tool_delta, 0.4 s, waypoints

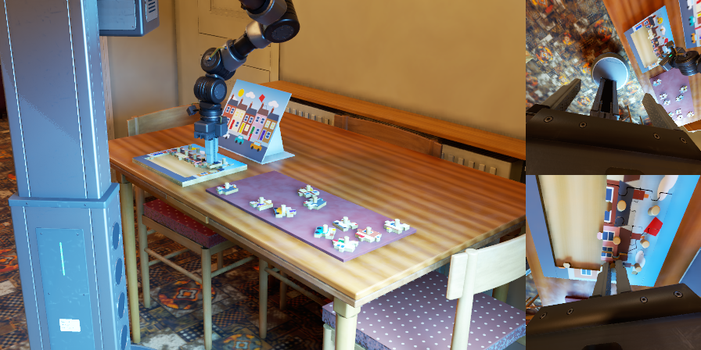R -148 602 1786, 0 100 -1, 49 1 87, 10. L -441 163 1730, 0 100 0, 100 0 -5, 110. Base. Camera 1420, 0 34 94, 100 -1 0

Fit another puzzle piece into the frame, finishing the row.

R499500510500500500490 L500500500 B500500500
